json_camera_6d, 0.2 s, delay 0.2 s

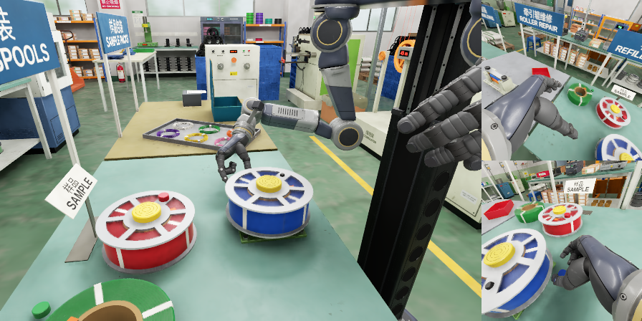R -8 50 762, 28 91 -29, -92 16 -36, 26, tips 15 18 125, 15 75 125, 6 43 75, -10 40 66, -21 39 60. L 179 -44 273, -60 45 66, 59 -30 75, 96, tips 15 12 123, 21 -106 124, 4 -106 125, -13 -107 122, -28 -104 102. Base. Camera 428, 0 -90 -43
{"right": {"position": [-0.008, 0.050, 0.762], "rotation": [0.283, -0.370, -0.885, -0.918, 0.164, -0.362], "gripper": 0.026, "thumb": [0.015, 0.018, 0.125], "index": [0.015, 0.075, 0.125], "middle": [0.006, 0.043, 0.075], "ring": [-0.010, 0.040, 0.066], "little": [-0.021, 0.039, 0.060]}, "left": {"position": [0.179, -0.044, 0.273], "rotation": [-0.539, -0.838, 0.081, 0.586, -0.304, 0.751], "gripper": 0.096, "thumb": [0.015, 0.012, 0.123], "index": [0.021, -0.106, 0.124], "middle": [0.004, -0.106, 0.125], "ring": [-0.013, -0.107, 0.122], "little": [-0.028, -0.104, 0.102]}, "base": [0.000, 0.000, 0.000]}

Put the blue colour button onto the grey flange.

{"right": {"position": [-0.008, 0.063, 0.768], "rotation": [0.284, -0.366, -0.886, -0.918, 0.162, -0.361], "gripper": 0.026, "thumb": [0.015, 0.019, 0.125], "index": [0.015, 0.075, 0.125], "middle": [0.006, 0.043, 0.075], "ring": [-0.010, 0.040, 0.067], "little": [-0.021, 0.040, 0.059]}, "left": {"position": [0.178, -0.044, 0.273], "rotation": [-0.539, -0.839, 0.082, 0.586, -0.303, 0.751], "gripper": 0.096, "thumb": [0.015, 0.012, 0.123], "index": [0.021, -0.106, 0.124], "middle": [0.004, -0.106, 0.125], "ring": [-0.013, -0.107, 0.122], "little": [-0.028, -0.104, 0.102]}, "base": [0.000, 0.000, 0.000]}
